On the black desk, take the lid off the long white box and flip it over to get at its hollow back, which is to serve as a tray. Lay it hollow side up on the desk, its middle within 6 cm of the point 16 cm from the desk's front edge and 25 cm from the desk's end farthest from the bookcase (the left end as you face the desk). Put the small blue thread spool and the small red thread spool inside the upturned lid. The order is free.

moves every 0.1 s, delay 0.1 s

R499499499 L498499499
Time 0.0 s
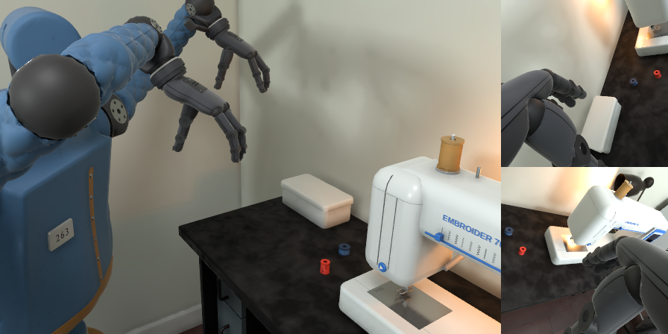C522 R478570449500600500597500477096t517487622i529606624m506607625r482607621e442528376 L491561540500600500403500523096t517513622i529394623m506393625r482393621e425557594

Lt500501499i500498499
Lt500508497i501491496m500495498r500498499
L499498499t500515492i502484491m500490494r499492495
Lt500519489i502479486m500482488r498485490
Lt500516488i502483487m500482486r498483488
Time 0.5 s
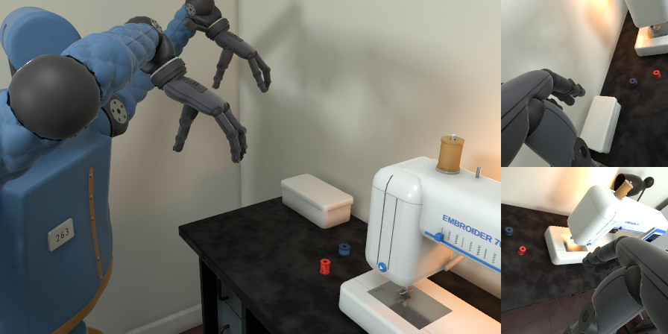C522 R478570449500600500597500477096t517487622i529606624m506607625r482607621e442529376 L492561540500600500403500523096t517524617i530384619m506386620r481388618e425557594

Lr499489492
Lt500505495i501496494m500493494r499492494
Lr499494495
Li500499499
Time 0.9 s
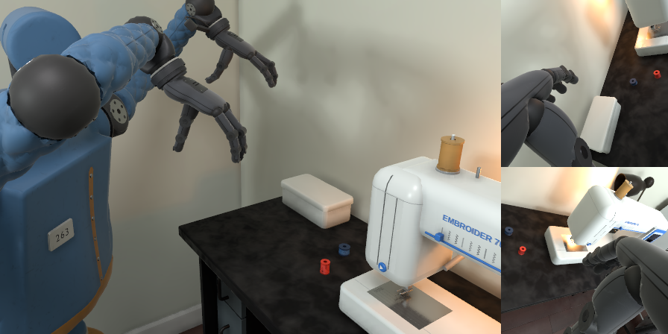C522 R478570449500600500597500477096t517487622i529606624m506607625r482607621e442529376 L492561540500600500403500523096t517537607i532371607m506370608r480372607e425557594

Rt500499499i500502499 Lr500498498
Rt500492497i501509496m500505498r500502499
Rt500484492i502515491m500514492r499509495
Rt500481489i502521485m500516489r498515490
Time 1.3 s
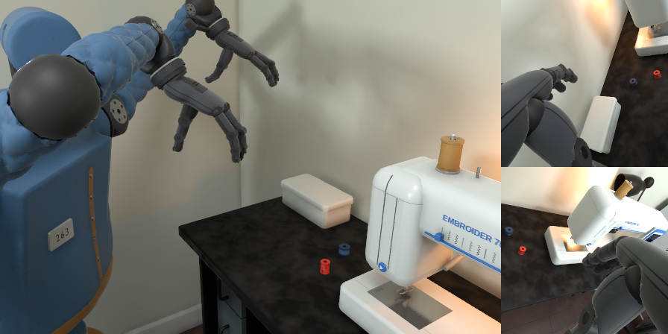C522 R478570449500600500597500477096t517483620i529610622m506610623r482608620e442529376 L492561540500600500403500523096t517537606i532370607m506369607r479369604e425557594

Rt500484488i502516487m500515488r498517488
Ri501510491m500509492
Rt500496495i501505495m500508494r499508494
Rr499505495
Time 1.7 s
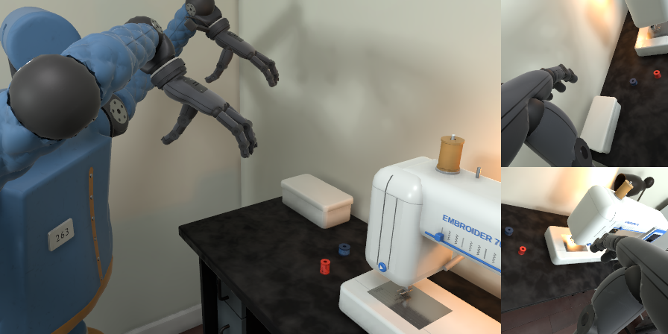C522 R478570449500600500597500477096t517464607i532629608m506627610r480626608e442529376 L492561540500600500403500523096t517537606i532370607m506369607r479369604e425557594

Rt500500499i500498501m500501500r500501499 Lt500500501i500502502m500501501r500501501
R501500500503500500500t500505504i499493506m500494505r501495504 L506504499500497500500t500494504i499508506m500506505r501507506
R506502502508500501500i499494505r501495504 L519513498500492500500t500491508i499513510m500512510r501512510
R511504503512499502500t500504505i499494505m500494505r501495504 L530520497500488500500t500489508i499507505m500511509r501511508
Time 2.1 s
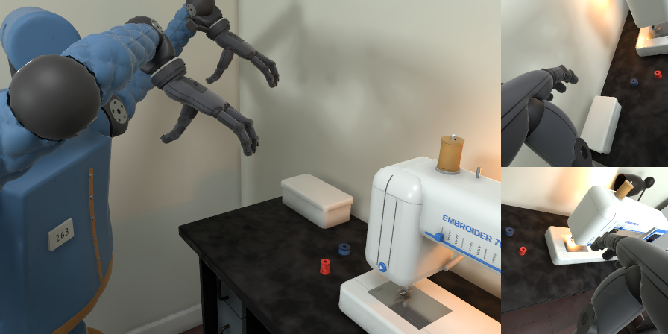C522 R479570449500600503597501477096t517466609i531625611m506627611r480626608e443530375 L494563540500600500402500519096t517534609i531375611m506373611r480373608e426554593

R514505504515499502500t500504505i499495504m500495504r500495504 L536524496500485499500t500494505i499505504m500505504r501506504
R515505505516499502500t500504504i500498501m500499500 L539526496500484499500i500503502m500503502r500502502
R514505505516499501500t500504502i500497501m500498500 L539526497500484499500t500499501
R514505505516499502500t500501501i500499500m500498501 L539526497500484499500
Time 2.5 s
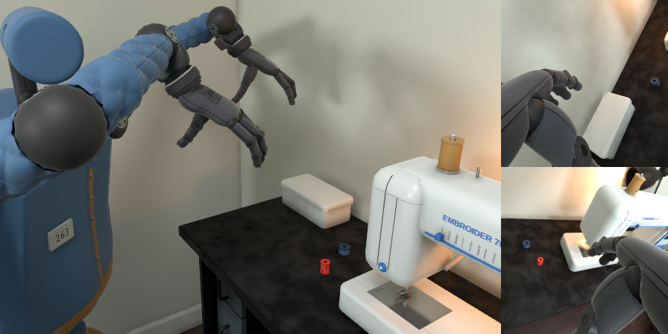C522 R486573452497597525598509480096t517471614i531620614m506622615r481621612e446539368 L510574538499600500400499497096t517526616i530382617m506381618r481381614e430542588

R514506505516499502500i500498501m500499501 L539526496500484499500t500498500
R515506505516499502500t500503502i500497502m500499501 L540526496500483499500t500501499i500502501m500501500
R514506505516499502500t500507503i500495503m500498501 L540526496500483498500t500501499i500499500m500499500
R514506505515499501500i500496502 L538526496500484498500t500501500i500499500m500499500
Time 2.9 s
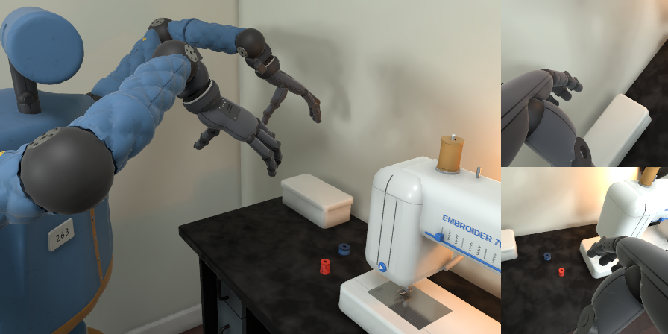C522 R493576455493588548598516485096t517474616i530617616m506621616r481620613e448550362 L528587536499600500404499472096t517524616i530384617m506382618r481382615e443531575

R513506505515499501500t500497498i500503498m500501500 L537524496500485499500
R512505504514499502500m500501500 L534522496500486499500
R511505504512499502500 L530520496500488498500m500501500e534508474
R507503503508500501500 L520513498500492498500e524511485
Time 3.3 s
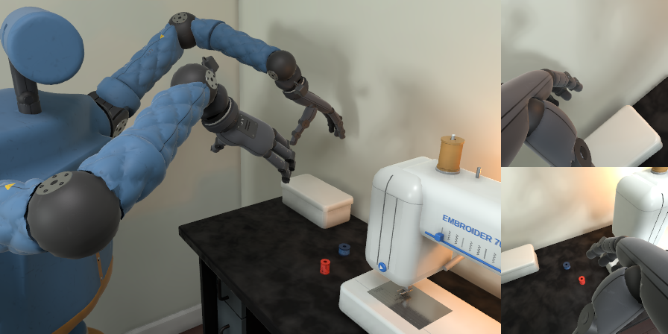C522 R499578458490575565597521490096t517475616i531619615m506620616r481620613e449560359 L544598534499600500412499452096t517524617i530383617m506381618r481382615e458531562

R502500501504500500500 L507504499500496499500
hold
L498498499
hold
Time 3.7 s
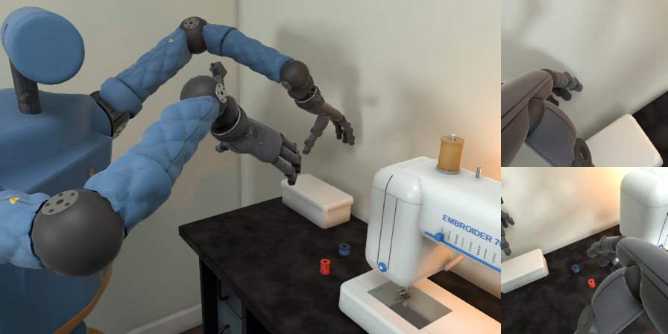C522 R500579459490572569597521492096t517474616i531619615m506621616r481620613e449561359 L548600534500600500415500447096t517524617i530383617m506382618r481382615e460532561

hold
L498497500
R497498499 L497496500
hold
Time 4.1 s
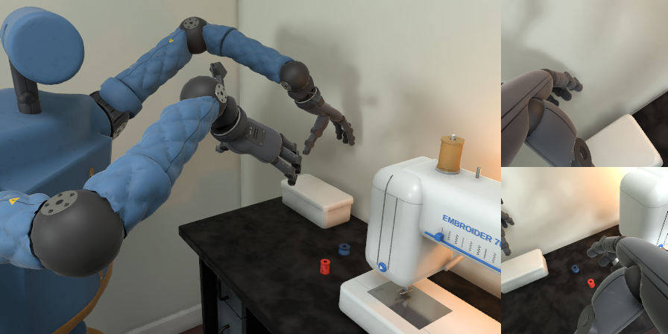C522 R501579459490572569597522492096t517474616i531619615m506621616r481620613e449561359 L548600534500600500415500447096t517524617i530383617m506382618r481382615e460532561

hold
L499498499
hold
R499499499 L499499499
R499504499e503509500 L499504499e504507498
R500513498e507521500 L500512499e506514499
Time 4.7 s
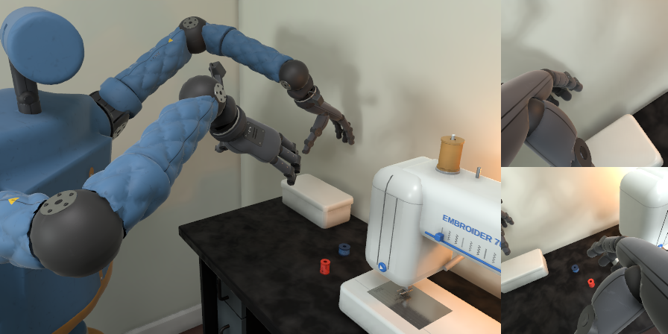C522 R500579459490572569597521492096t517474616i531619615m506621616r481620613e450562359 L548600534500600500415500447096t517524617i530383617m506382618r481382615e460533561

R501521498500500501500e509530500 L500521499500500501500e507521500
R500524500e510532500 L500525499e507523501
R499525500e510532499 L499524499e507523501
R498521499e509529499 L498520500e506522502
